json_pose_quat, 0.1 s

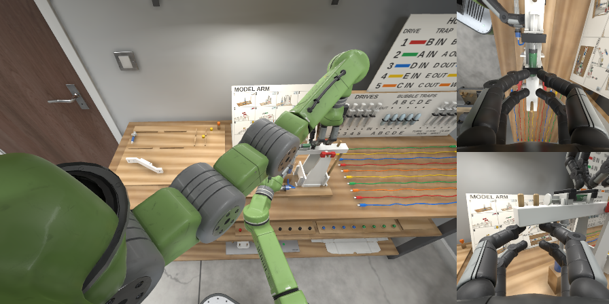R 629 114 174, 99 10 9, 10 -100 1, 20, tips 18 -18 147, 18 18 147, -18 18 146, -18 -18 146. L 691 4 268, 2 -4 -100, 86 50 0, 10, tips 18 13 147, 18 -13 147, -18 -13 146, -18 13 147. Base. Head 29 49. Camera 104 37 768, 58 32 -75, 48 -88 0
{"right": {"position": [0.629, 0.114, 0.174], "rotation": [0.030, -0.674, -0.037, -0.737], "gripper": 0.020, "thumb": [0.018, -0.018, 0.147], "index": [0.018, 0.018, 0.147], "middle": [-0.018, 0.018, 0.146], "ring": [-0.018, -0.018, 0.146]}, "left": {"position": [0.691, 0.004, 0.268], "rotation": [0.020, 0.498, 0.867, -0.013], "gripper": 0.010, "thumb": [0.018, 0.013, 0.147], "index": [0.018, -0.013, 0.147], "middle": [-0.018, -0.013, 0.146], "ring": [-0.018, 0.013, 0.147]}, "base": [0.000, 0.000, 0.000], "head": [0.501, 0.848]}

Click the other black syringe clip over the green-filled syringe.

{"right": {"thumb": [0.018, -0.018, 0.146], "index": [0.018, 0.018, 0.146], "middle": [-0.018, 0.018, 0.147], "ring": [-0.018, -0.018, 0.147]}, "left": {"position": [0.691, 0.003, 0.264], "rotation": [0.021, 0.498, 0.867, -0.012], "gripper": 0.011, "thumb": [0.018, 0.014, 0.147], "index": [0.018, -0.014, 0.147], "middle": [-0.018, -0.014, 0.147], "ring": [-0.018, 0.014, 0.147]}, "head": [0.503, 0.848]}
